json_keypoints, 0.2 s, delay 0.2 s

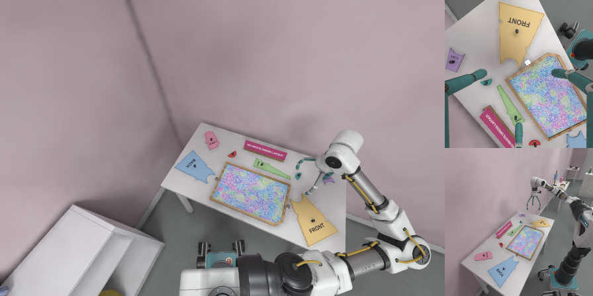R 397 -438 298, 0 1 -100, -5 100 1, 134, tips 0 -73 200, 64 37 200, -64 37 200. Base. Camera 79 -14 1063, 56 -1 -83, -4 -100 -1
{"arm": {"points": [397.7, -438.8, 418.3, 401.0, -515.1, 297.9, 393.6, -361.3, 298.7], "thumb": [0.0, -72.5, 199.8], "index": [63.9, 36.9, 199.8], "middle": [-63.9, 36.9, 199.8]}, "base": [0.0, 0.0, 0.000]}

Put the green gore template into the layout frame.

{"arm": {"points": [490.8, -384.9, 325.6, 500.7, -443.8, 205.5, 480.8, -325.7, 205.6], "thumb": [0.0, -54.0, 199.8], "index": [48.0, 28.0, 199.8], "middle": [-48.0, 28.0, 199.8]}}
